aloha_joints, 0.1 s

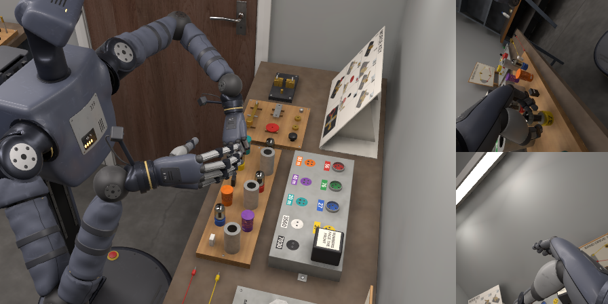R joints 38 30 -10 136 -138 61 -90, 498 -90 385, 33 93 -14, 92 -28 29, 96, tips 15 -12 123, 21 106 124, 4 106 125, -13 107 122, -28 104 102. L joints 42 81 -61 121 96 -40 -63, 435 275 21, 35 4 -94, -11 99 0, 27, tips 15 -25 125, 24 -66 126, 6 -68 125, -10 -40 66, -21 -39 60. Torso joints 709. Base. Camera 789 -816 1072, -25 70 -67, 94 34 0
[0.742, 1.421, -1.056, 2.105, 1.675, -0.701, -1.102, 0.28, 0.015, -0.025, 0.125, 0.024, -0.066, 0.126, 0.006, -0.068, 0.125, -0.010, -0.040, 0.066, -0.021, -0.039, 0.060, 0.657, 0.525, -0.182, 2.375, -2.401, 1.065, -1.579, 1.00, 0.015, -0.012, 0.123, 0.021, 0.106, 0.124, 0.004, 0.106, 0.125, -0.013, 0.107, 0.122, -0.028, 0.104, 0.102, 0.709, 0.000, 0.000, 0.000]

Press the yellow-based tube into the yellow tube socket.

[0.738, 1.419, -1.059, 2.102, 1.670, -0.696, -1.100, 0.25, 0.015, -0.024, 0.124, 0.024, -0.065, 0.126, 0.006, -0.063, 0.125, -0.010, -0.040, 0.065, -0.021, -0.039, 0.060, 0.657, 0.525, -0.183, 2.374, -2.402, 1.064, -1.579, 1.00, 0.015, -0.012, 0.123, 0.021, 0.106, 0.124, 0.004, 0.106, 0.125, -0.013, 0.107, 0.122, -0.028, 0.104, 0.102, 0.709, 0.000, 0.000, -0.001]
